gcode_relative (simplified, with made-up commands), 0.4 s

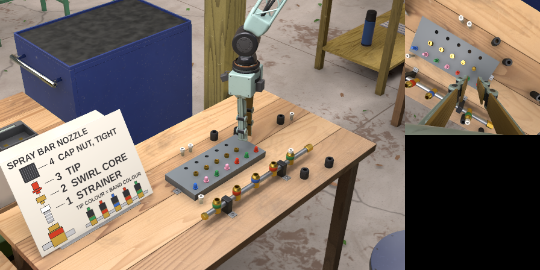R 802 1 115, -3 8 -100, -37 -93 -6, 30. Base. Camera 890 1667 1248, 3 -82 -57, -100 -4 0

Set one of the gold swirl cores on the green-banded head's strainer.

G91 G1 X20.6 Y-6.2 Z-24.7 A-3.4 B-0.9 C-18.3 S30.2
